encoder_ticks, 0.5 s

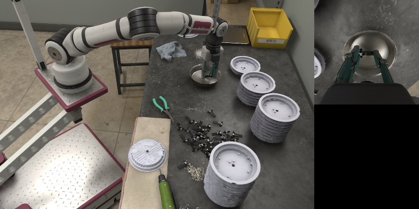R joints -116 -62 -124 77 -53 69 112, 840 -362 52, 0 -1 -100, -90 43 0, 39. Torso joints 301. Camera 27 -955 855, 45 53 -72, 77 -64 0
733,1344,642,2921,1449,2828,3317,39,301

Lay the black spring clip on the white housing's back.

735,1361,654,2911,1462,2852,3309,29,301
